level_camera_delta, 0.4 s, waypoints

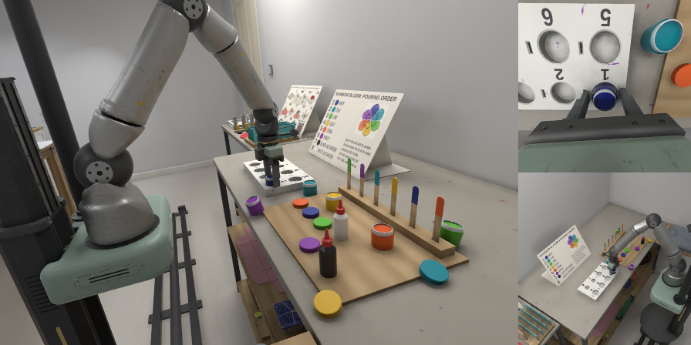R 6 343 888, 0 100 0, 35 0 -94, 56. Base. Camera 383, -4 33 94, 99 11 0

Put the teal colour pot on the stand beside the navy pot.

R501487499 B500500500
